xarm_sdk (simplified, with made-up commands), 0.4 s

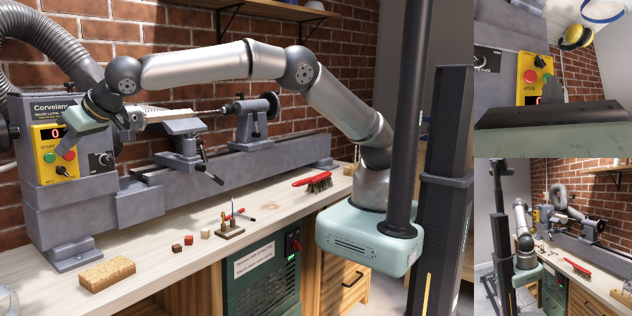R 450 701 307, 63 39 -67, -52 85 0, 0. Base. Camera -320 955 451, 68 -70 -23, -72 -69 -1
arm.set_servo_cartesian([450.4, 701.0, 307.2, 179.9, 48.0, -148.8])
arm.set_gripper_position(0)
base.move(0.0, 0.0, 0.0)

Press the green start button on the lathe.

arm.set_servo_cartesian([480.8, 708.4, 286.2, 179.8, 48.1, -148.8])
base.move(0.0, -0.1, 0.0)
